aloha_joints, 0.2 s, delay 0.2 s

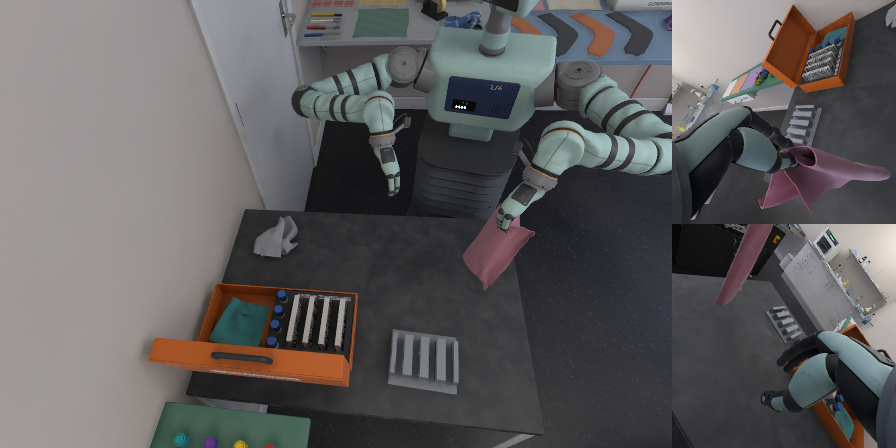R joints 55 70 -28 134 100 -97 72, 425 -181 221, 0 0 -100, 88 47 0, 36, tips 13 15 104, 18 64 105, 4 64 105. L joints 87 56 -52 105 102 -94 69, 535 101 288, 0 0 -100, -90 44 0, 0, tips 12 -32 105, 18 -42 105, 3 -40 106. Torso joints 242. Base. Camera 1116 -37 1010, -54 -25 -80, -32 94 -8
[1.521, 0.985, -0.900, 1.827, 1.777, -1.643, 1.202, 0.00, 0.012, -0.032, 0.105, 0.018, -0.042, 0.105, 0.003, -0.040, 0.106, 0.967, 1.228, -0.497, 2.344, 1.741, -1.701, 1.264, 0.45, 0.013, 0.015, 0.104, 0.018, 0.064, 0.105, 0.004, 0.064, 0.105, 0.242, 0.000, 0.000, 0.000]

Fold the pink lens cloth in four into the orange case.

[1.606, 1.033, -0.991, 1.883, 1.780, -1.755, 1.540, 0.00, 0.015, -0.055, 0.095, 0.016, -0.027, 0.099, 0.004, -0.032, 0.102, 0.967, 1.228, -0.498, 2.344, 1.741, -1.701, 1.264, 0.44, 0.013, 0.015, 0.104, 0.018, 0.064, 0.105, 0.004, 0.065, 0.105, 0.242, 0.000, 0.000, 0.000]
